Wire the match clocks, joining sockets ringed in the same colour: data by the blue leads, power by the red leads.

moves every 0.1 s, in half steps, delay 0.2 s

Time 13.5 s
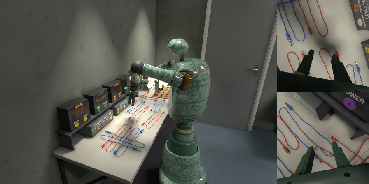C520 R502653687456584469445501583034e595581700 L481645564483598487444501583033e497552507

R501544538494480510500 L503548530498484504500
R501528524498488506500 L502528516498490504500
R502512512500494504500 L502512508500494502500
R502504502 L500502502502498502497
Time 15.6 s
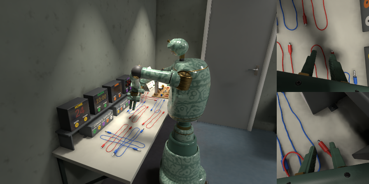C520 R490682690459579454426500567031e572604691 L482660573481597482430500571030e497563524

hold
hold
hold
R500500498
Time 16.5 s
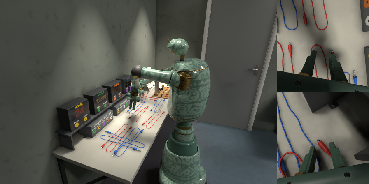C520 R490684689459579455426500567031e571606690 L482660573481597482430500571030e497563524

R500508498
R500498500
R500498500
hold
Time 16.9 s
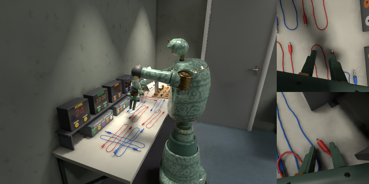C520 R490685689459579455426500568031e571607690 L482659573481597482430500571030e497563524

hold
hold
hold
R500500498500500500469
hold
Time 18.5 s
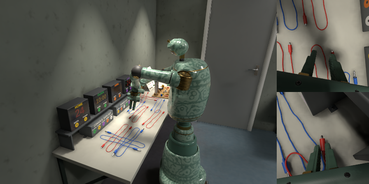C520 R490680688458579456428500570011e574603692 L482660573481597482430500571030e497563524

R495458462500536500500
R495460460500538500500
R493462458500538500500
R495466458500540502500
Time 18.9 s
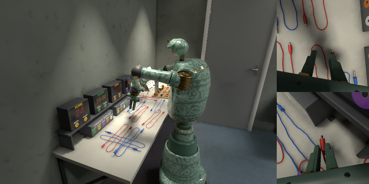C520 R488670682449579466445500583011e581594697 L482660573481597482430500571030e497563524

R497474458500540502500
R499484458500540500500
R501492458500540500500
R501500458500540502500
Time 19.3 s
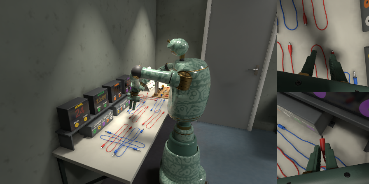C520 R488663673441579482470500595011e584590698 L482660573481597482430500571030e497563524

R503506456500540502500e474522491
R503506456500542500500
R503506456500542500500
R505508458500540502500
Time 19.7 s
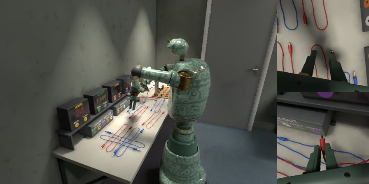C520 R488663664438579499498500600011e581593697 L482660573481597482430500571030e497563524

R501508460500538502500
R491512470500532500500
R480516483500524500500
R476520497500516500500
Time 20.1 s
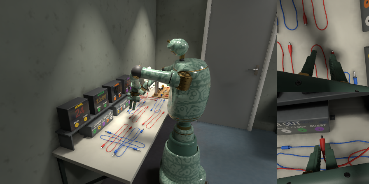C520 R489665655440579515524500597011e572601693 L482660573481597482430500571030e497563524

R476522505500508500500
R482520506
R490516502
R498508502
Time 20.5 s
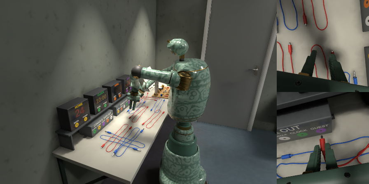C520 R484669653443579524540500592011e565606688 L482660573481597482430500571030e497563524

hold
hold
hold
hold
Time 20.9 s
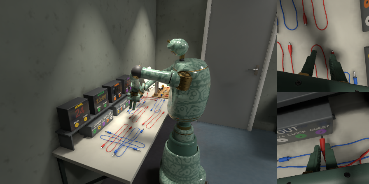C520 R482672653443579524540500592011e565607687 L482660573481597482430500571030e497563524

hold
R500498498
R500498498500502500500
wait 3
R498506502
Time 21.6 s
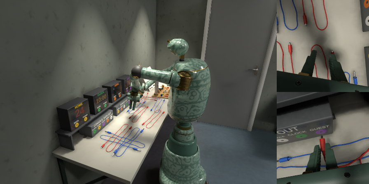C520 R482672653443579525540500592011e565607687 L482660573481597482430500571030e497563524

R494516504500500498500
R488524506
R486526506498500498500
R488518506
R492508504
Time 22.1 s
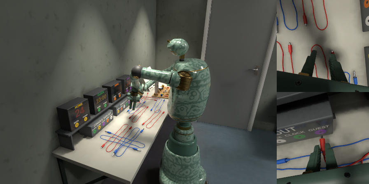C520 R481674654444579525540500592011e563609686 L482660573481597482430500571030e497563524

R496502502
hold
hold
hold
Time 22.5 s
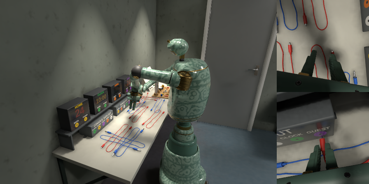C520 R479678655445580524540500592011e562610685 L482660573481597482430500571030e497563524

hold
R500498500502498502500
R496498500
R494498502
R492498504
R492500506
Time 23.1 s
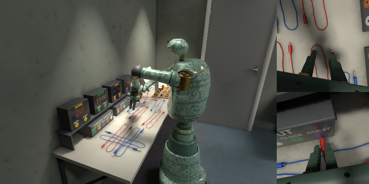C520 R478677655444579524539500592011e563610685 L482660573481597482430500571030e497563524

R490498506
R486498508
R486498508
R486498508
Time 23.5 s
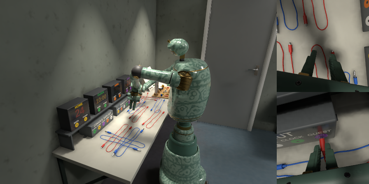C520 R477677655444579524539500592011e562610684 L482659573481597482430500571030e497563524

R484498510
R482498512
R484498510e490494496
R480498511
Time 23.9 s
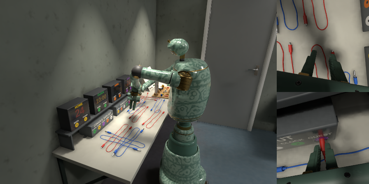C520 R476678656445580524539500592011e561610684 L482659573481597482430500571030e497563524

R476498513
R472498515
R474498513
R480498511
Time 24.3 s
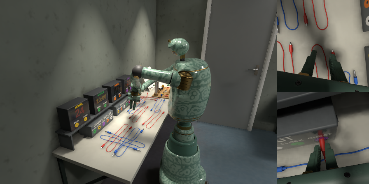C520 R476678656446581523539500592012e560608683 L483659572481597482430500571030e498563524

R486498508
R490498506
R492498504
R496498502
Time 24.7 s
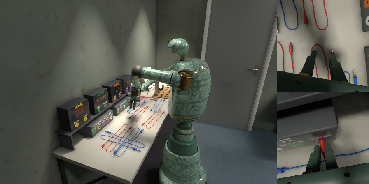C520 R475678656445580524539500592011e560609683 L482659573481597482430500571030e498563524

R500498500
R502498498
R504498498
hold
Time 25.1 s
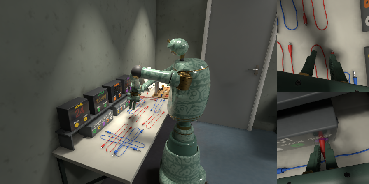C520 R475678656444579524539500592011e560609684 L482660573481597482430500571030e497563524

hold
R502498498500500500515 L506502510
R500498498 L507508526
R502496498 L513516548
R502494498 L516522566
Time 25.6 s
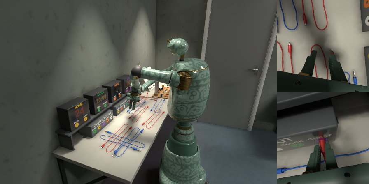C520 R475678656444579524539500592011e561609684 L482660573481597482430500571030e498563525

R508484496 L518524577
R514474494 L520522575e524546559
R518464494 L517516556e517546538
R518460492 L509512536e511534522
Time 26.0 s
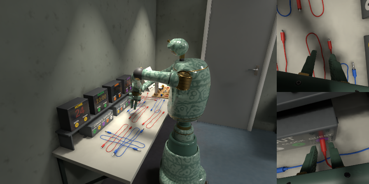C520 R476676656444579524539500592026e561609684 L485664586482597482430500571030e501570537

R516468492 L504506516
R510480494 L502500506
R506490496
hold
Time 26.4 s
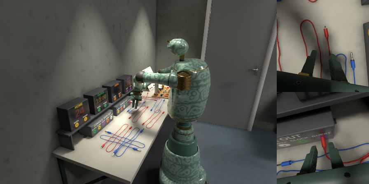C520 R479669655444579524539500592026e563606687 L487667595482597482430500571030e504577543

hold
hold
L496506494
L488516486
L475530475
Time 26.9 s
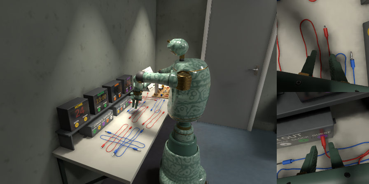C520 R480668654444579524540500592026e564605687 L487667595482597482430500571030e504577543

L467540469
L463546465e489546470
L465548467e493552470
L475546475
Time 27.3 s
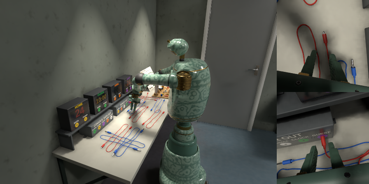C520 R480668654444579524539500592026e564605687 L483673591482597482430500571030e503581540

L486540486
L496530494
L498518498
L500508500
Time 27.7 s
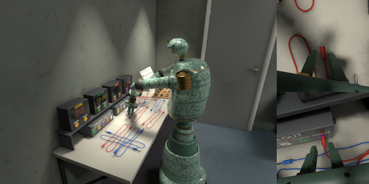C520 R480668654444579524539500592026e564605687 L477683585482597482430500571030e502591536

hold
R500498500
hold
hold
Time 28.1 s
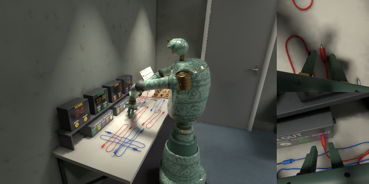C520 R480668654444579524539500592026e564605687 L477686585482597482430500571030e503593536

hold
L500500498
L498502496
L498506496
L498508498
L500508500e502516496
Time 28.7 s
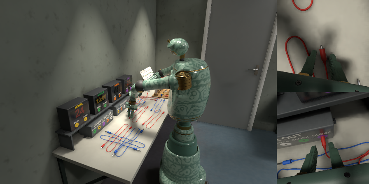C520 R480667654444579524539500592026e564605687 L476686585482597482430500571030e503593536

L502508500e502520494
L502510500e502516496
L500508500e502510500
L502508500
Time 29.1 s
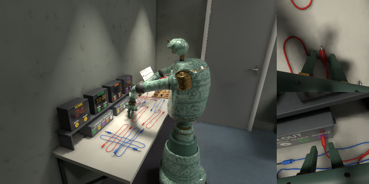C520 R480667654444579524539500592026e564605687 L476688585482597482430500571030e503596535

L500500500
hold
hold
hold
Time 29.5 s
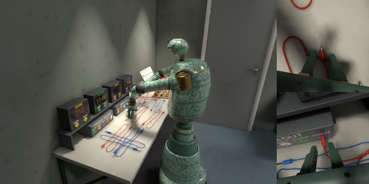C520 R480667654444579524539500592026e564605687 L476688585482597482430500571030e503597535

hold
hold
L502500500500500500470
hold
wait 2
